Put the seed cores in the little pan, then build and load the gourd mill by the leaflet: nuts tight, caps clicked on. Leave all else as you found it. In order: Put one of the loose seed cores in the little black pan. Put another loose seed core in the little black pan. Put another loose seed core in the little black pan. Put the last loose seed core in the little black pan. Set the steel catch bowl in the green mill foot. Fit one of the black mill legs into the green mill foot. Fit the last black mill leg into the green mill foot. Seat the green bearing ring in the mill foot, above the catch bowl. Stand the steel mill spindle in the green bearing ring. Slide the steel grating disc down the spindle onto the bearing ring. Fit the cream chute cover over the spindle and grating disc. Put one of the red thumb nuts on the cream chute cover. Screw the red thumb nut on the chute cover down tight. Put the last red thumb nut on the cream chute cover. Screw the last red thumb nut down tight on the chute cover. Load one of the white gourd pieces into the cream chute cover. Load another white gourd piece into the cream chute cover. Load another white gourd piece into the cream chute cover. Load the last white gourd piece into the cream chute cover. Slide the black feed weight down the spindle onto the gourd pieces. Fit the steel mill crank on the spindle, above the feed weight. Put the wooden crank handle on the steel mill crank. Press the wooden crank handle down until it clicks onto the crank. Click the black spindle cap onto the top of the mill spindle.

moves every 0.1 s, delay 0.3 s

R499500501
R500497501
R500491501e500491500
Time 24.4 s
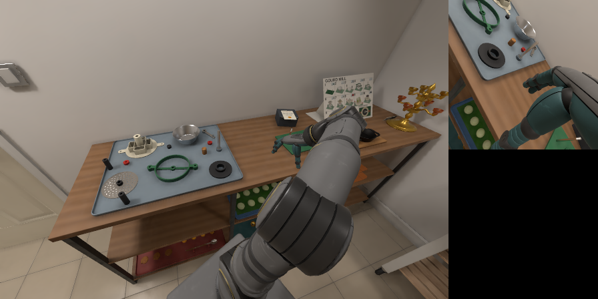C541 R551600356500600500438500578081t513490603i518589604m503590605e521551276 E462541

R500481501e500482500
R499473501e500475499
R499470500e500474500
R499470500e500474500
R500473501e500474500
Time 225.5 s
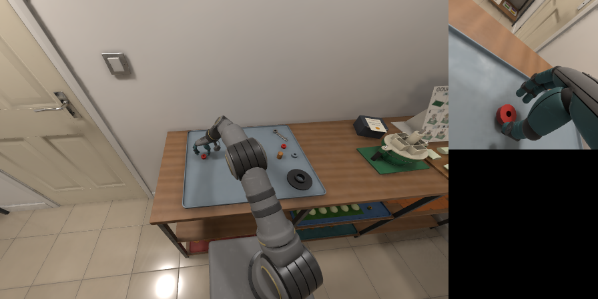C547 R471657390500600500403500523040t512513605i520566605m505566605e511579316 E494547

Rt500505500i500495500m500495500
Rt500505500i500495500m500495500
Rt500505500i500495500m500495500
Rt500505500i500495500m500495500
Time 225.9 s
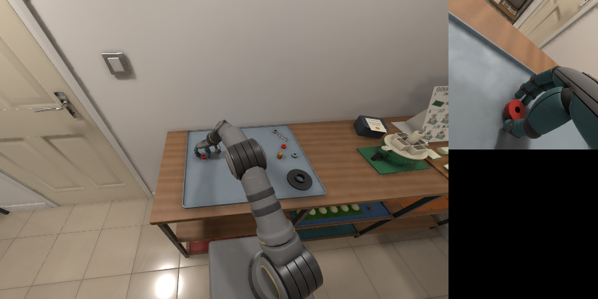C547 R471661389500600500403500524031t513517605i520561605m505561605e512580317 E494547

Rt500505500i500495500m500495500
Rt500501500i500499500m500499500
Rt501507498i499497499m500499499
Rt501512496i499495498m500497498
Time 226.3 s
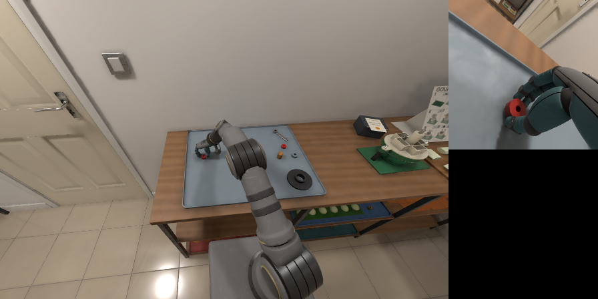C547 R471661390500600500403500524022t513521605i520556606m505556605e512580317 E494547

Rt501515496i499493498m500494498
R501497500m500494498
R502487500i499492498m500493498
R506474500500501500500
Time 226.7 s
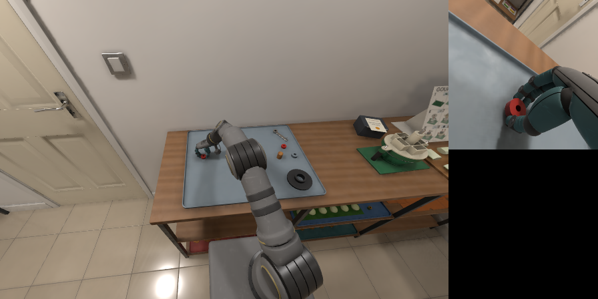C547 R471661390500600500403500524020t513523604i520556605m505556605e512580317 E494547

R519464498500503500500
R533460495500506500500
R540463494500507500500
R537469494500507500500
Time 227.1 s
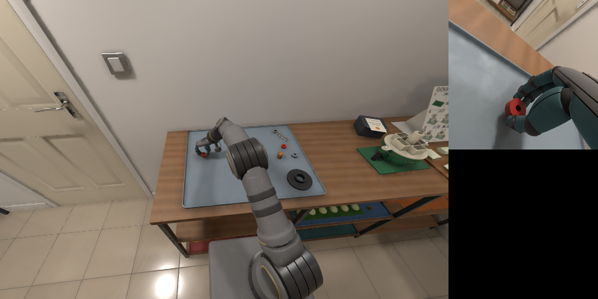C547 R472656389500600500403500524020t512523604i521556605m506555605e512579316 E494547

R524481496
hold
Rt503514496
hold
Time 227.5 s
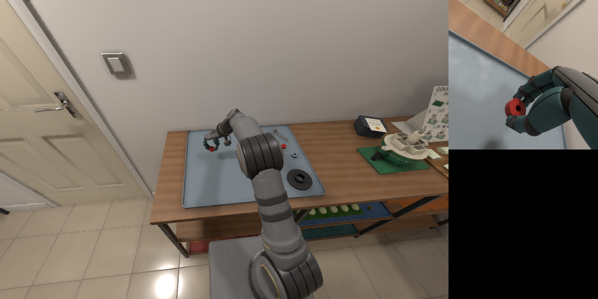C547 R484644388499600501405499532020t512523604i521556605m506555605e517569310 E494547

hold
hold
B500496500
B500488500
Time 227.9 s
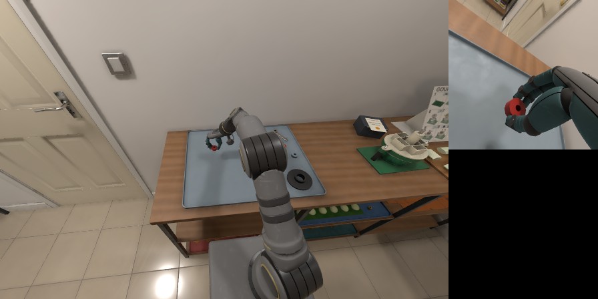C547 R486643387500600500406500533020t513523604i521556605m506555605e518567309 E494547

B500478500
B500469500
B500461500
B500454500
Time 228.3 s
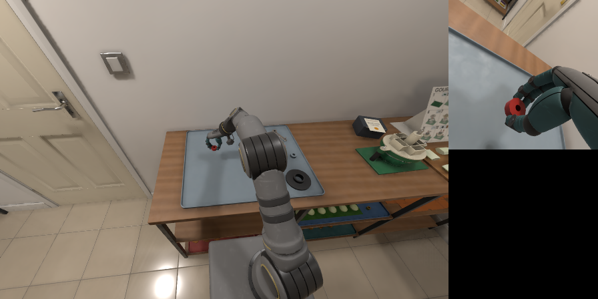C547 R486643387500600500406500533020t513523604i521556605m506555605e518567309 E494547

B499447500
B499440500
B500435500
B500431500
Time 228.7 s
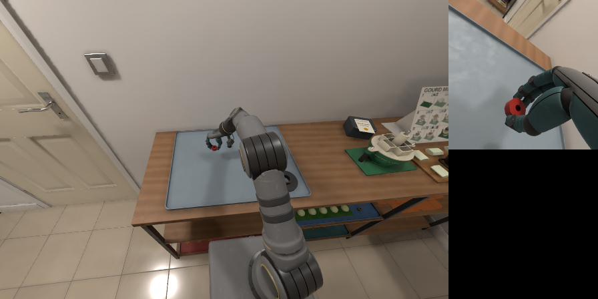C547 R486643387500600500406500533020t513523604i521556605m506555605e516567309 E494547

B500429500
B499427501
B500427501
B500428500
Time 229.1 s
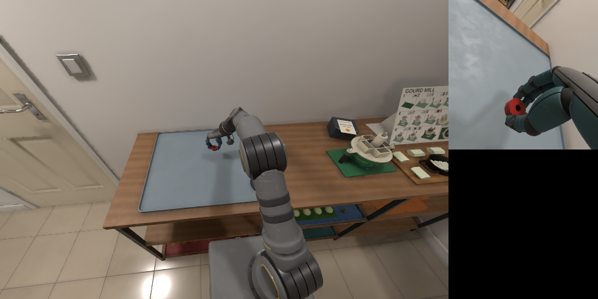C547 R486643387500600500406500533020t513523604i521556605m506555605e515567309 E494547

B500430500
B499433500
B499437500
B500442500
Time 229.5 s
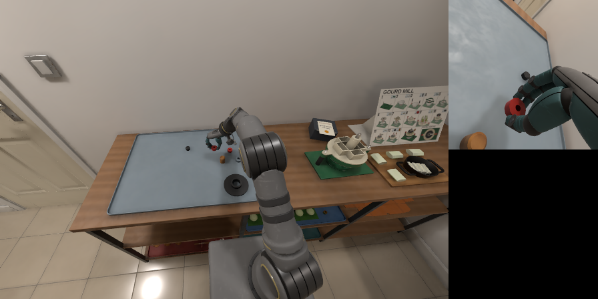C547 R486643387500600500406500533020t513523604i521556605m506555605e514567309 E494547

B500449500
B500456500
B500464500
B500472500
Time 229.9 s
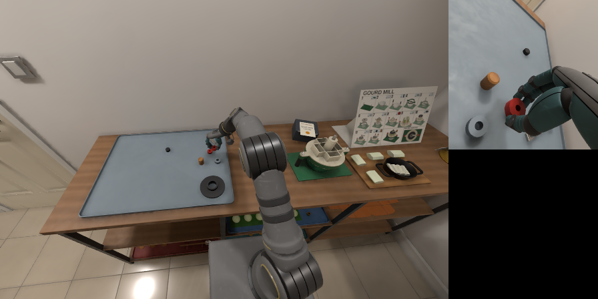C547 R486643387500600500406499533020t513523604i521556605m506555605e515567309 E494547

B500482500
B500491500
hold
hold
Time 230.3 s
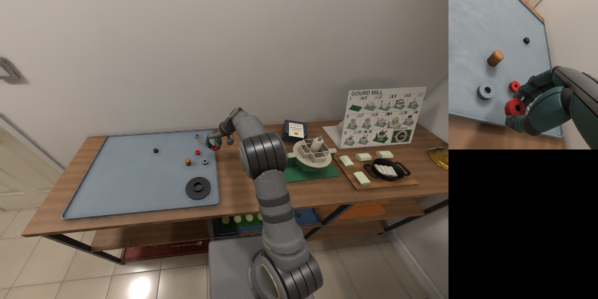C547 R486643387500600500406499533020t513523604i521556605m506555605e517567309 E494547

hold
Rt501513497
hold
hold
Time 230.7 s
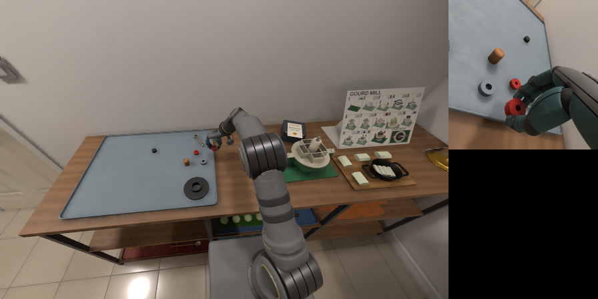C547 R486643387500600500406500533020t513523604i521556605m506555605e518567309 E494547

R514492498500504500500
R529484495500508500500
R546475493500512500500
R555472491500514501500
R562472491499516501500
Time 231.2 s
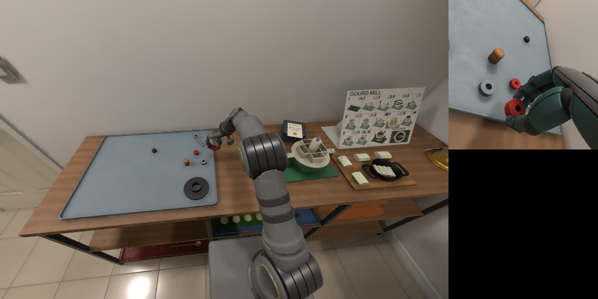C547 R487642387500600500406500534020t513523605i521556605m506554605e519567309 E494547

R564475490499517500500
R566483490499518500500
R567491489499518500500
R569497489499518500500
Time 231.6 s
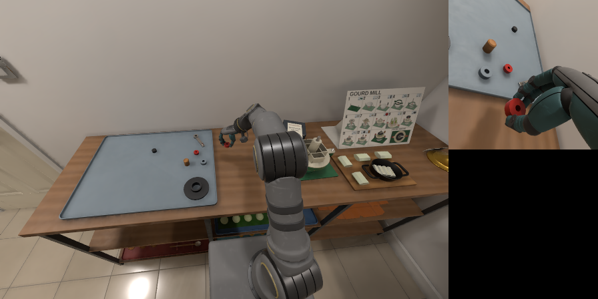C547 R504634385499600501412499548020t513523605i521556605m506554605e525560301 E494547

R569500489500518500500
R569502490500518500500
R568503489500518500500e510499499
R568505489499518500500
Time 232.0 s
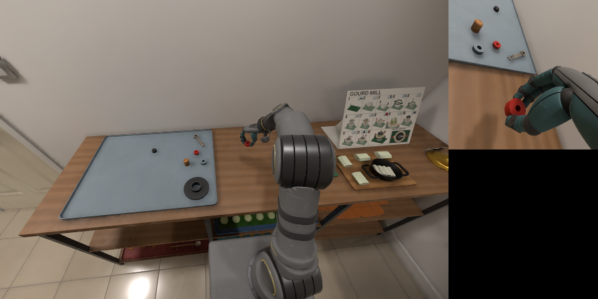C547 R527629381499600500425499566020t513523605i521556605m506554605e531555295 E494547

R567506489499518500500
R561506491500516500500
R551505492500514500500
R533503495
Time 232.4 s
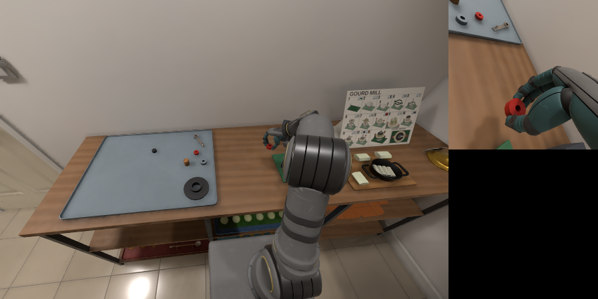C547 R551630377498600500441499581020t513523605i521556605m506554605e535555294 E494547

R516502498
R504500500500501500500
hold
hold
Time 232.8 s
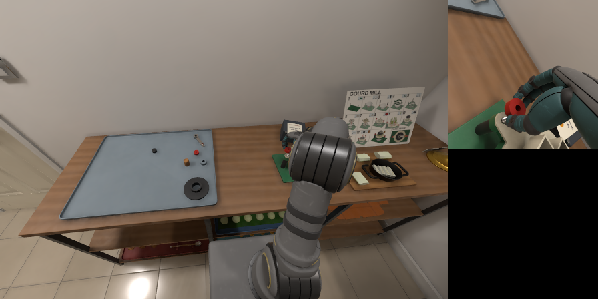C547 R569632374498600500456499590020t513523605i521556605m506554605e539556296 E494547

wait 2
R500501501
R500502501499500499500
R500505501
R500507501
R500511500
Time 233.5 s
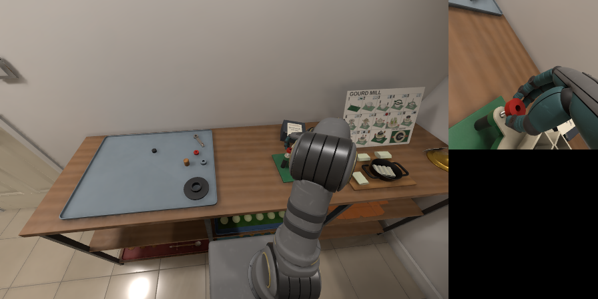C547 R570632374498600501457499590020t513523605i521556605m506554605e539556296 E494547

R500513500
R500510500
hold
hold
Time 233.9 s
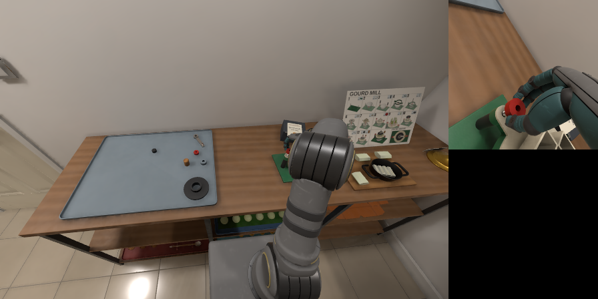C547 R570635374499600500456500590020t513523605i521556605m506554605e539557297 E494547

hold
Rt501507498i499496499m499497499
R500499500t501500500i500499500m500499500
Rt500499500i500501500m500501500
Rt500498500i500502500m501502500
R500500500500496500500t500498500i500502500m500502500
R500500500500492500500t500497500i500503500m500503500
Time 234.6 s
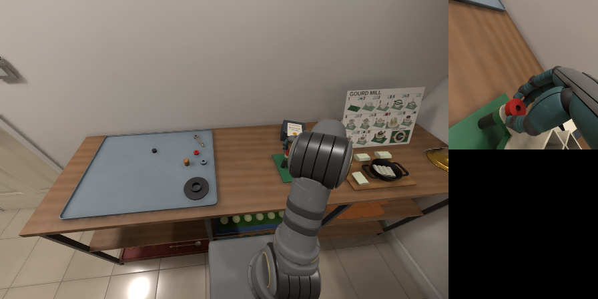C547 R570637374499600500457500590021t513522605i521557606m505555605e539557298 E494547

R500500500500489500500t500493500i500508500m500509500
R500500500500488500500t500488500i500512500m500515500
R500500501500488500500t500489500i499511500
R499500502500488500500m500507500
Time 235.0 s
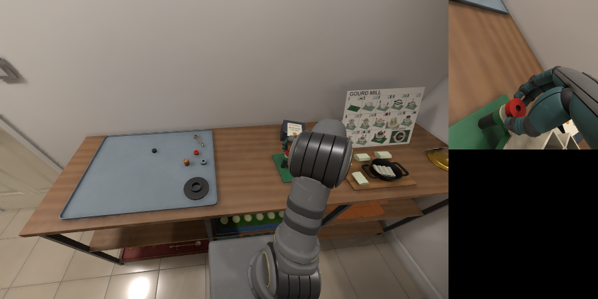C547 R570637374499600500452500588027t513519605i521559606m506558605e540557299 E494547

R499500502500488500500
R498500502500488500500
R497500502500488500500
R497500503501488500500
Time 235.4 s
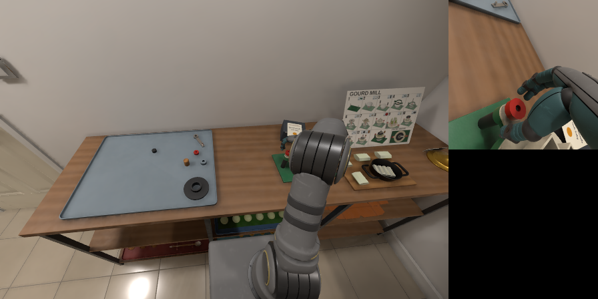C547 R570637375499600499439500580051t513508605i520571606m506572605e541559301 E494547

R497501502501488499500
R498501502500489499500
R498501501500492500500
hold
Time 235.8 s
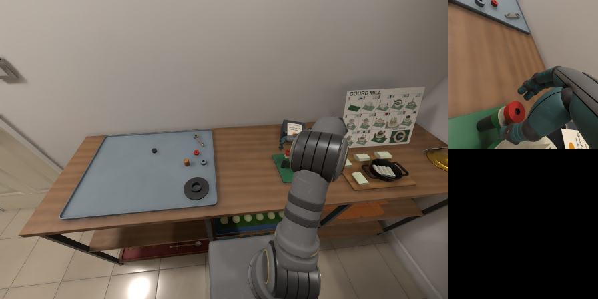C547 R569637375499600500429500570052t513507605i520572606m506572605e543561304 E494547

hold
hold
R489500499
R478499499500500499500
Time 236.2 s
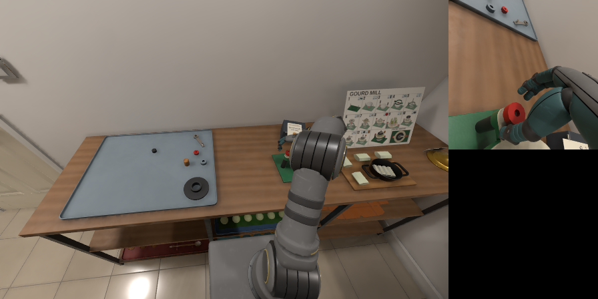C547 R568637376500600500423500563052t513507605i520572606m506572605e544563306 E494547

R472499504
R476499511
R485500519e493507510
R495500524t499506500
R508501522t496507500
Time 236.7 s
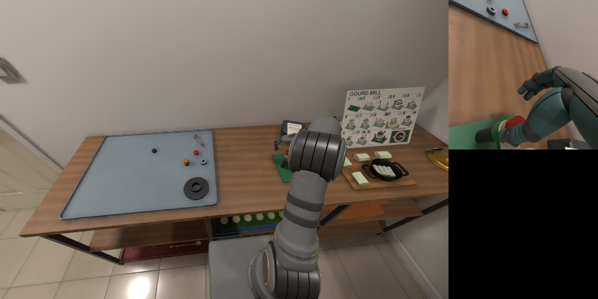C547 R563637376500600500423500563056t512503605i520572606m506572605e541561304 E494547

R519501516
R524501503t493501499
R524501492t494498499
R516500482t495495499
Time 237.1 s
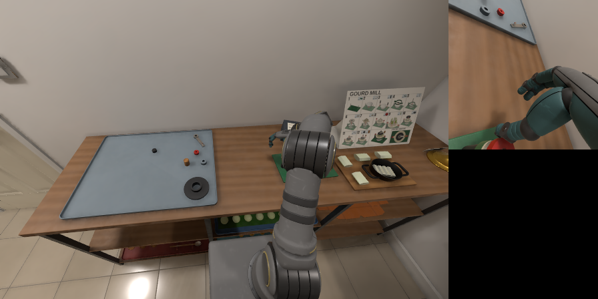C547 R560637382500600500423500563050t518509605i520572606m506572605e540564308 E494547

R506500477t498492500
R493500478t501491501
R483500484t505492501
R477500496t508496501
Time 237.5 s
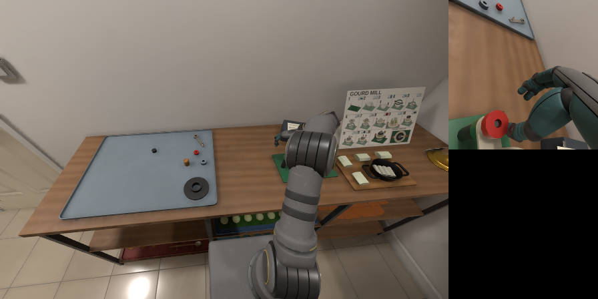C547 R566637381500600500423500563045t508514604i520572606m506572605e543565309 E494547

R477500508t510501501
R484500518t508506501
R495501524t504509500
R508501522t500510500
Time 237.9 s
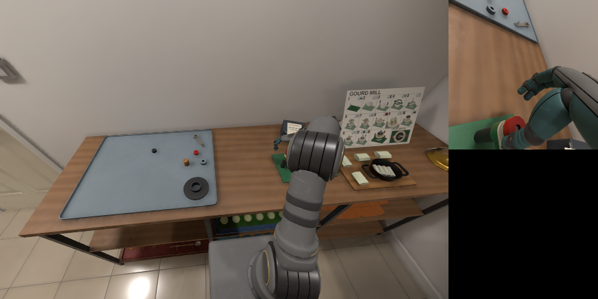C547 R563637376501600500423500563059t507500604i520572606m506572605e541561304 E494547

R519501516t496509500
R525501504t494504500
R524501492t492499500
R516501482t492494500
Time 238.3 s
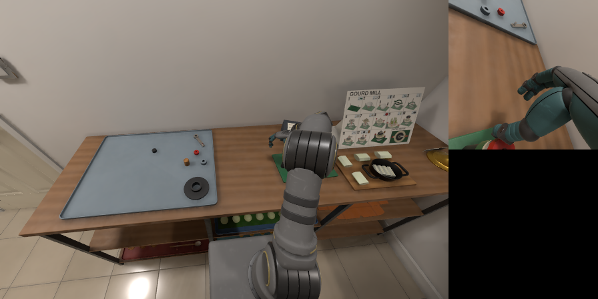C547 R560637382500600500423500563052t521507604i520572606m506572605e541564307 E494547

R506501476t495489501
R494501477t499487501
R483500483t505487501
R477500495t510493501
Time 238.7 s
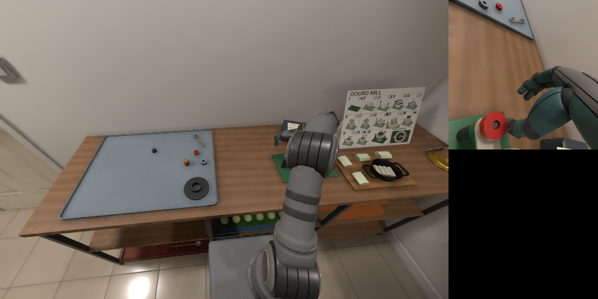C547 R566637381501600500423500563041t510518603i520572606m506572605e544565308 E494547

R477500508t511499501e489499501
R484500518t509504501
R495501524t504507501
R508500522t500509501
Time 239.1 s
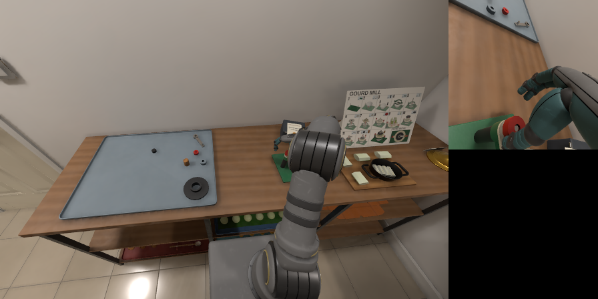C547 R563638376501600500423500563060t507499604i520572606m506572605e541561304 E494547

R519501516t496509500
R525501504t491506500
R525501492t490500499
R518501481t490494500
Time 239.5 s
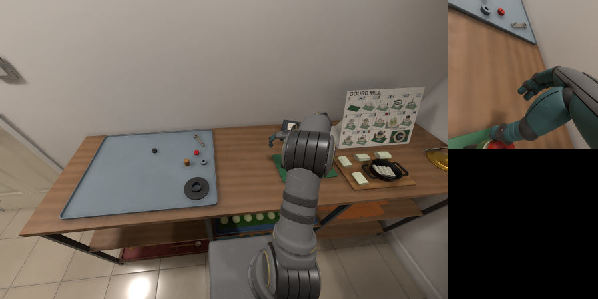C547 R560638382500600500423500563055t523504605i520572606m506572605e540564308 E494547

R510501475t494489500
R504501479t499487501
Rt505488501
Rt506493500
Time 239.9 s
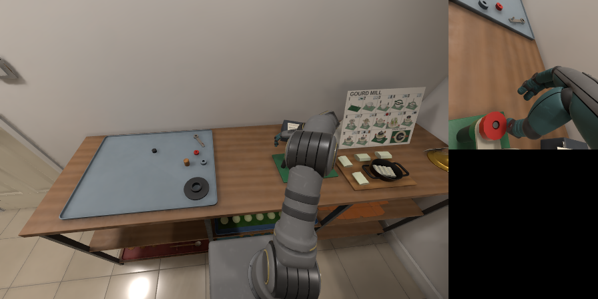C547 R566638381501600500423500563041t510518603i520572606m506572605e543565308 E494547

R500500499t504499500
Rt503502500
Rt502503501
R499499500
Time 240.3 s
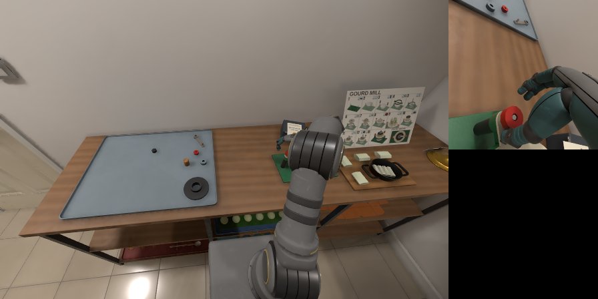C547 R567638377501600500423500563055t510504604i520572606m506572605e543563306 E494547

R491500498
R482500497t500501500
R477500502
R478499510
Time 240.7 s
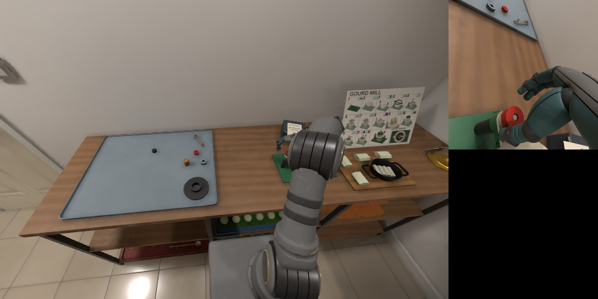C547 R567638376501600500423500563053t513506605i520572606m506572605e543563306 E494547

R486500519t500505500
R495500524t498507500
R508500522
R519500516t494504500
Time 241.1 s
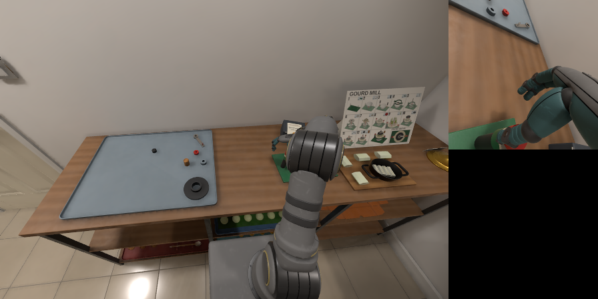C547 R561638377501600500423500563057t514502605i520572606m506572605e540561304 E494547

R524500503t495501499
R523500492
R514500482t498497500
R504500477t500494500
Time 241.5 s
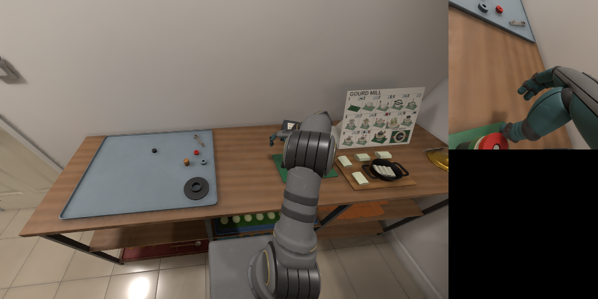C547 R561638383500600500423500563048t514511605i520572606m506572605e542565309 E494547

R491500479t502495500e491488486
R482500485t506495501e488489488
R477499497t508498501
R477499508t509503501
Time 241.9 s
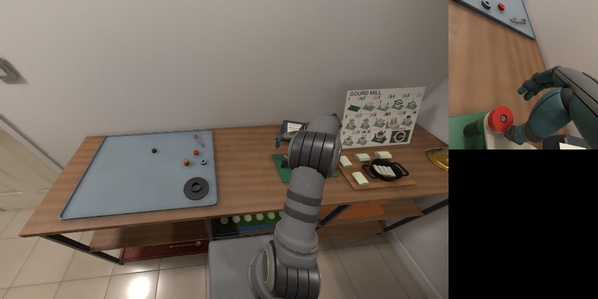C547 R567638379501600500423500563048t506511604i520572606m506572605e544564307 E494547

R484499519t507506501
R494500524t503509501
R505500523t499509500
R513501518t495508500
